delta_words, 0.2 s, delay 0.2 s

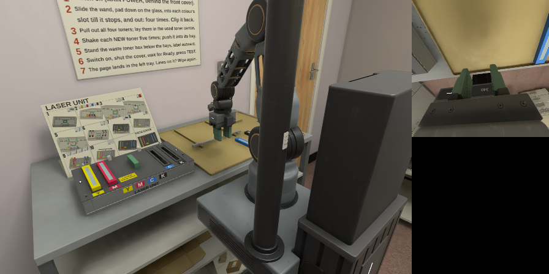R 54 381 870, -1 100 0, 81 1 59, 38. Base. Camera 495, -1 40 91, 100 4 0

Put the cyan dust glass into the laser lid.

R right 90 away 51 tipaway 0 B500500500
